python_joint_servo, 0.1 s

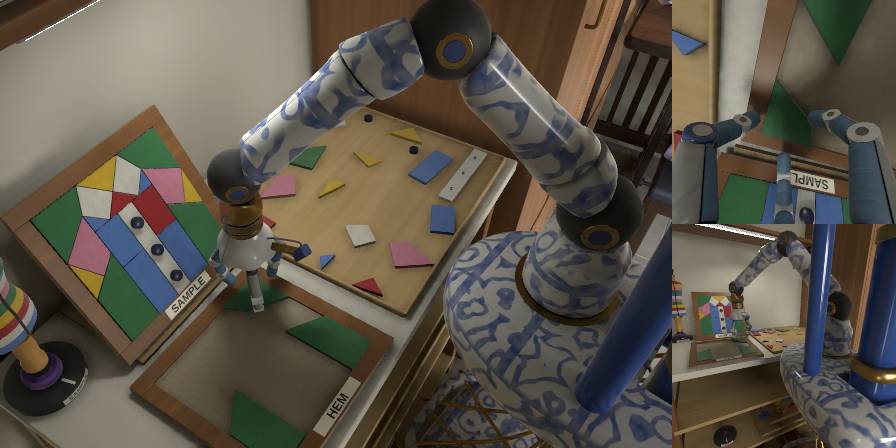R joints -27 39 18 94 -18 50 -33, 453 319 44, 4 -2 -100, 6 100 -2, 62, tips 0 -39 146, 34 20 146, -33 19 146. Torso joints 527. Base. Camera -59 680 845, 46 -51 -73, -75 -66 -1
arm.servo_j([-0.475, 0.682, 0.319, 1.632, -0.320, 0.865, -0.572])
arm.gripper.move(0.062)
arm.move_thumb(0.000, -0.039, 0.146)
arm.move_index(0.034, 0.020, 0.146)
arm.move_middle(-0.033, 0.019, 0.146)
torso.move(0.527)
base.move(0.000, 0.000, 0.000)

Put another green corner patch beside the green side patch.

arm.servo_j([-0.468, 0.676, 0.319, 1.635, -0.317, 0.868, -0.575])
arm.gripper.move(0.064)
arm.move_thumb(0.000, -0.042, 0.146)
arm.move_index(0.036, 0.021, 0.146)
arm.move_middle(-0.036, 0.021, 0.146)
